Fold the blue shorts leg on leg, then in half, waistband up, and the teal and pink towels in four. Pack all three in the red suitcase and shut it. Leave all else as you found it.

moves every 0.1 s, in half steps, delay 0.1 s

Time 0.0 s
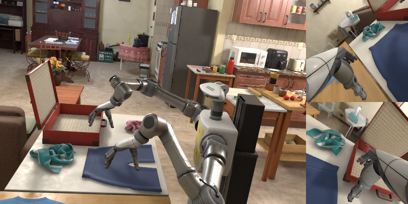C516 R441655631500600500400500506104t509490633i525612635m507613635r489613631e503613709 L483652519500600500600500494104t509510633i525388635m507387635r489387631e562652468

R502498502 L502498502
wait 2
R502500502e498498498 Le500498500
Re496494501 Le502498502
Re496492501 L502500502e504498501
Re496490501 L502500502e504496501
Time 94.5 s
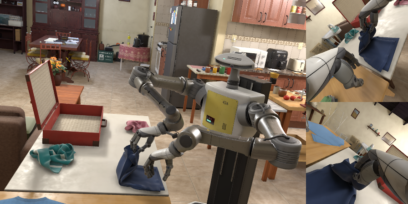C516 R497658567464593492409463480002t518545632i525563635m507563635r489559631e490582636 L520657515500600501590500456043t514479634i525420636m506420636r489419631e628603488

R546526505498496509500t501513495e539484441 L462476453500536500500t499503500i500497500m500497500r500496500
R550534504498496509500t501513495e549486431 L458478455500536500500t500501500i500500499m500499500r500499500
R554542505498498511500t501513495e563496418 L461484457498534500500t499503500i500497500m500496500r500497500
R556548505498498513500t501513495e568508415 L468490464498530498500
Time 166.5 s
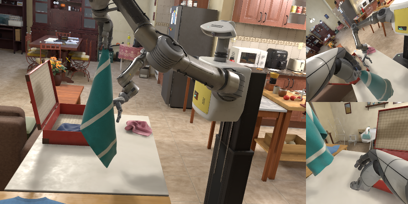C516 R456643626509577437402495480048t513518634i525583635m507583635r489583631e499566736 L451537561501600500493500400000t518453632i525437635m507438634r489442631e513531505

R500494541511504502500 L512500547502496500500t500490496e493496514
R500494551515504503500 L514498558t500490496e489498518
R499494555517504503500 L515498562502496502500t500490496
R497492556517504503500 L513500565502496502500t500490496
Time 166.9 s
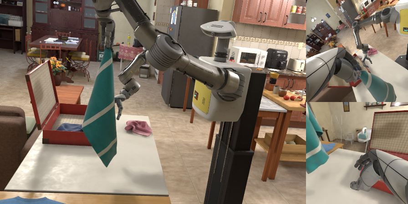C516 R455642635505582443402494482048t513518634i525583635m507583635r489583631e503561739 L452537572501600500496500400000t518453632i525437635m507438634r489442631e512530507

R497494554515504503500 L513500563502496500500t500490496
R497494554515504503500 L512500561502496500500t500490496
R497494556517506503500e516466507 L512500561504496501500t500490496
R497492556516506501500e515466505 L513502563504496501500t500490496
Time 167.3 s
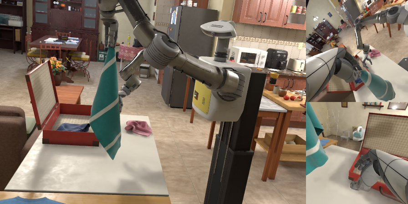C516 R454642647502587452401494485048t513518634i525583635m507583635r489583631e508554743 L454537585501600501499501400000t518453632i525437635m507438634r489442631e509530512

R497492554518504500500 L512502561502496502500t500490496
R495492556519504502500 L513502563502496502500t500490496e488494531
R493492557517506503500 L511500563t500490496e492494530
R493492557517506503500 L511502563504498499500t500490496
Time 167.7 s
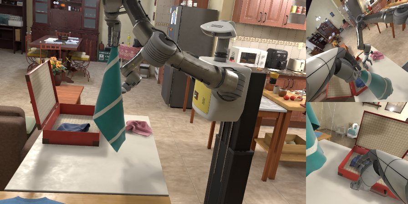C516 R452641661499593464401494488048t513518634i525583635m507583635r489583631e513547745 L456538600500600503502503400000t518453632i525437635m507438634r489442631e507529518

R493492557518504500500 L510502561504496499500t500490496
R493494557518504500500 L510504561504496501500t500490496
R491492557519506502500 L509504562t500490496
R491492557521506502500 L510506561504498501500t500490496
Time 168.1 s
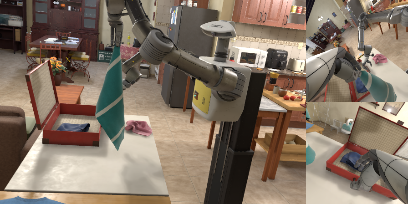C516 R450640675497597477400495492048t513518634i525583635m507583635r489583631e518544748 L457539615501600505504505400000t518453632i525437635m507438634r489442631e505528525

R492492559518506500500 L510508561504496501500t500490496e491498537
R491494557518506500500 L510510561504496501500t500490496e491500537
R491494557519506502500 L510512561504498501500t500490496e490504539
R492494553519504502500 L510516557504498501500t500490496
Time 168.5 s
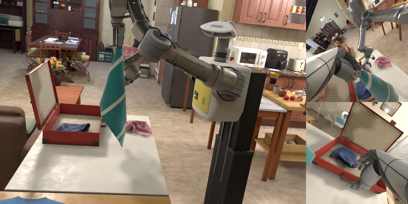C516 R447639688495599491400495495048t513518634i525583635m507583635r489583631e522542749 L459541629500600507506507400000t518453632i525437635m507438634r489442631e503527533

R494494540515504501500 L510530539t500490496
R497494525510504500500 L514546520502502502500t500490496
R500496510 L514556497502504502500t500490496
L513558483502506500500t500490496
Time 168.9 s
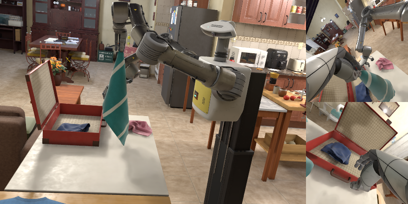C516 R446638697495600500400495498048t513518634i525583635m507583635r489583631e524541750 L461549637500600508506508400000t518453632i525437635m507438634r489442631e501531536

L513558475502506500500t500490496e496536470
L517556472502506500500t500490496e499534465
L519550465t500490496e500538461
L523548461500504500500t500490496e503542456
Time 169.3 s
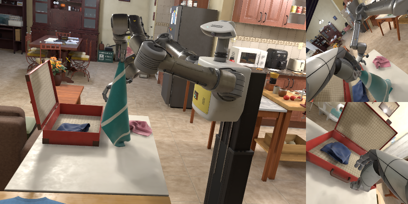C516 R446638697495600500400495498048t513518634i525583635m507583635r489583631e525541750 L463562632500600509502509400000t518453632i525437635m507438634r489442631e500539529

L521546455500504500500t500490496e506536458
L519544453502504500500t500490496e509536455
L521540451502504500500t500490496
L523538450502504500500t500490496
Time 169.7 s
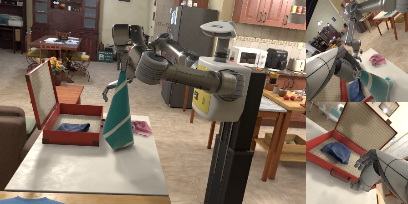C516 R446638697495600500400495498048t513518634i525583635m507583635r489583631e525541750 L467572622500599510499510401000t518453632i525437635m507438634r489442631e502547518

L523538450t500490496
L520538449502504498500t500490496
L520536447t500490496
L522536447502502500500t500490496
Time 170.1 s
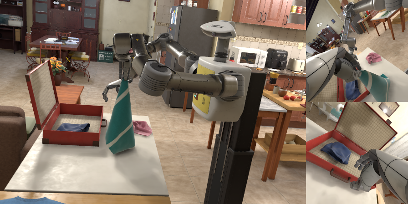C516 R446638697495600500400495498048t513518634i525583635m507583635r489583631e525541750 L471581612501599512497512401000t518453632i525437635m507438634r489442631e506554507

L522536449502502500500t500490496
L520536449502504500500t500490496e525526460
L520538449t500490496e526526460
L521540451502504500500t500490496e528526459
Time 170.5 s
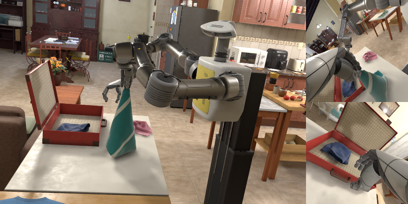C516 R446638697495600500400495498048t513518634i525583635m507583635r489583631e525541750 L475589601501599513495513401000t518453632i525437635m507438634r489442631e512561497

L519542451t500490496e531530461
L519542451502504498500t500490496
L519542453502504498500t500490496
L519544455502504500500t500490496
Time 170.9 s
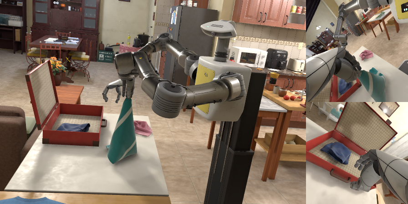C516 R446638697495600500400495498048t513518634i525583635m507583635r489583631e524541750 L478599591502599515493515401000t518453632i525437635m507438634r489442631e519567488

L519544455500504500500t500490496
L519544455500504500500t500490496
L517546456502504500500t500490496
L517546454502504500500t500490496
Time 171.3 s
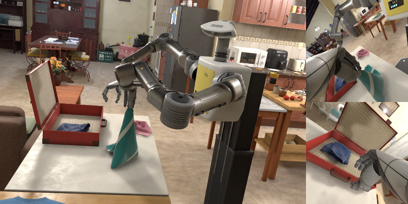C516 R446638697495600500400495498048t513518634i525583635m507583635r489583631e524541750 L482607583502599515490516402000t518453632i525437635m507438634r489442631e527573481

L517544454502504500500t500490496
L517544454502504500500t500490496
L517544454502504500500t500490496
L517544456502504500500t500490496
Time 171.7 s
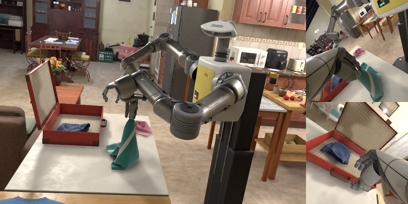C516 R446638697495600500400495498048t513518634i525583635m507583635r489583631e524541750 L485618573502598517487518402000t518453632i525437635m507438634r489442631e535579475

L517544454t500490496e533514481
L517544454502502498500t500490496e533510481
L519544453504502497500t500490496
L519542453t500490496
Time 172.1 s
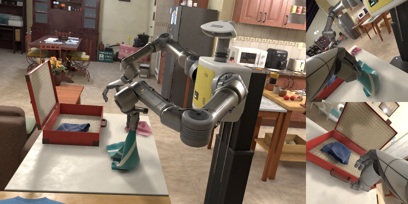C516 R446638697495600500400495498048t513518634i525583635m507583635r489583631e525541750 L488629562504598520485520403000t518453632i525437635m507438634r489442631e543583470

L519542451502500500500t500490496
L519540451504500499500t500490496
L519542451504500499500t500490496
L519542451504500499500t500490496
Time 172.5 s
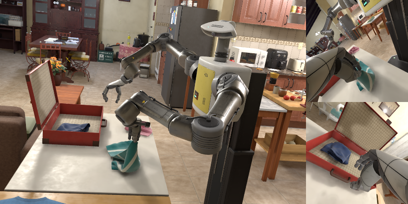C516 R446638697495600500400495498048t513518634i525583635m507583635r489583631e525541750 L492638552504597522485523404000t518453632i525437635m507438634r489442631e552586466

L518540449504500499500t500490496
L518540449504500499500t500490496
L520540449506500499500t500490496
L519538451506500499500t500490496
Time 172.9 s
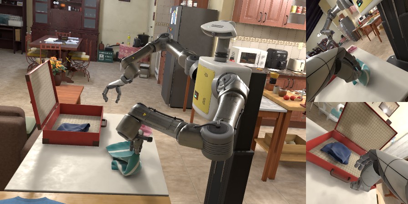C516 R446638697495600500400495498048t513518634i525583635m507583635r489583631e525541750 L496647541505596526486526405000t518453632i525437635m507438634r489442631e560590464

L517534456504500499500t500490496e520508496
L515528462504502499500t500490496e514504497
L510520471t500490496
L508514480502500500500t500490496
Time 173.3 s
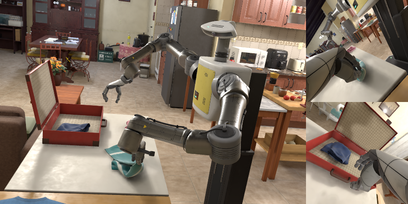C516 R446638696495600500400495498048t513518634i525583635m507583635r489583631e524541750 L499654533505595530485530406000t518453632i525437635m507438634r489442631e566591463

L506506489t500490496
Lt500490496
Lt500490496
Lt500490496
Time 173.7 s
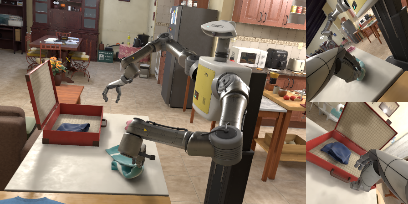C516 R446638697495600500400495498048t513518634i525583635m507583635r489583631e524541750 L499655531505595530485531406000t518453632i525437635m507438634r489442631e567592462

Lt500490496
Lt500490496
L500500502t500490496
Lt500490496
Lt500490496
Lt500490496
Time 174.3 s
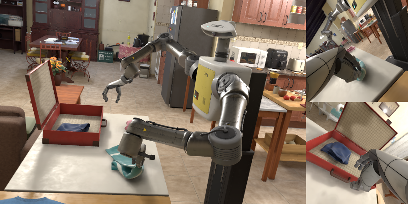C516 R446638697495600500400495498048t513518634i525583635m507583635r489583631e524541750 L499656531505595530485531406000t518453632i525437635m507438634r489442631e567592462

L502498500t500490496
Lt500490496
Lt500490496
Lt500490496
Lt500490496
R504498489 Lt500490496
R510500471 Lt500490496
R516504450 Lt500490496
R520508430 Lt500490496
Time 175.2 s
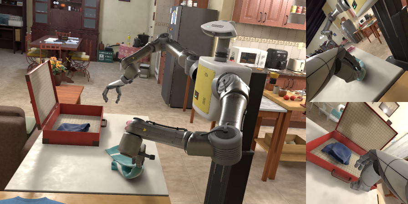C516 R446638694495600500400495498048t513518634i525583635m507583635r489583631e523541750 L499656531505595530485531406000t518453632i525437635m507438634r489442631e567592462

R522514420e443512471 Lt500490496
R522516420e437514464 Lt500490496
R522518418e432520459 Lt500490496
R522518418e432526455 Lt500490496
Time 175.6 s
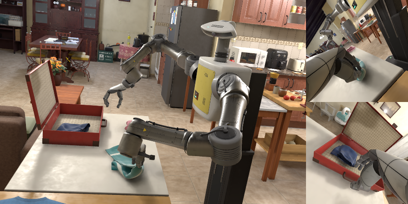C516 R450641680495600500400495498048t513518634i525583635m507583635r489583631e513544744 L499656531505595530485531406000t518453632i525437635m507438634r489442631e567592462

R522520420e433530452 Lt500490496
R523524422e431532443 Lt500490496
R518528421t500501500i500499500m500499500r500499500 Lt500490496
R519530423 Lt500490496
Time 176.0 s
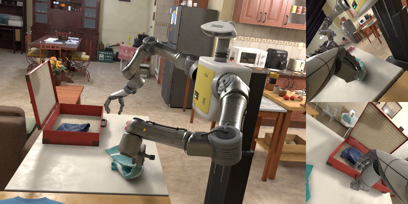C516 R454645663495600500400495498048t513518634i525583635m507583635r489583631e498550734 L499656531505595530485531406000t518453632i525437635m507438634r489442631e567592462

R517534425t500503500i500497500m500498500r500498500 Lt500490496
R518536427t501506499i500498500m500499500 Lt500490496
R517536431t500502500i500499500m500499500 Lt500490496
R513532442t500502500i500499500r500498500 Lt500490496
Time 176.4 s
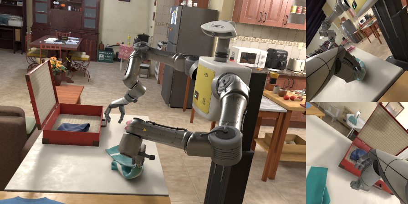C516 R458653644495600500400495498043t514521634i525581635m507581635r489582631e486559720 L499656531505595530485531406000t518453632i525437635m507438634r489442631e567592462

R509528455t500506499i500497500m500498500r500498500 Lt500490496
R508520468t500501500i499500500m499500500 Lt500490496
R506512480t500505499i500497500m500498500 Lt500490496
Rt499497500i500499500m500499500 Lt500490496
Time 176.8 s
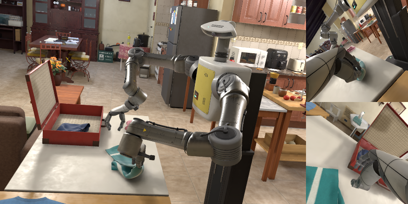C516 R460660634495600501400495498037t515526634i525579635m506580635r489580631e480567710 L499656531505595530485531406000t518453632i525437635m507438634r489442631e567592462

Ri500499500 Lt500490496
Ri500501500 Lt500490496
Lt500490496
Lt500490496
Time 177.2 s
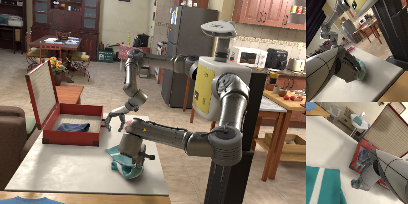C516 R460660633495600500400495498040t514523634i525579635m506579635r489580631e479568709 L499656531505595530485531406000t518453632i525437635m507438634r489442631e567592462

Lt500490496
Lt500490496
R500500502 Lt500490496
Lt500490496
Lt500490496
R502498502 Lt500490496
R502498500500498500500 Lt500490496
R503502493500494500500 Lt500490496
R503510485500490500500i500499500m500499500r500499500 Lt500490496
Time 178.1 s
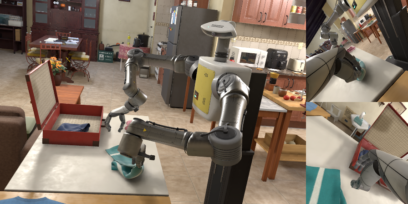C516 R460661632495600500400495497040t514523634i525579635m506579635r489580631e479568709 L499656531505595530485531406000t518453632i525437635m507438634r489442631e567592462

R503518475500486500500t500503500i500498500 Lt500490496
R504522471500482500500t500500501i500499500r500499500 Lt500490496
R504526469500480500500t500503500i500499500m500499500r500499500 Lt500490496
R502528471500478498500t500499500 Lt500490496
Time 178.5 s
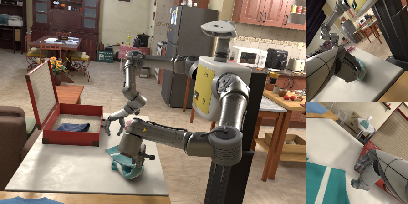C516 R460665626495600500401495485037t514524634i525577635m506578635r489579631e478570705 L499656531505595530485531406000t518453632i525437635m507438634r489442631e567592462

R501530473500480498500 Lt500490496
R499532476498480498500t500499500r500499500 Lt500490496
R498534478498480498500 Lt500490496
R498534480500480498500t500501500e494512481 Lt500490496
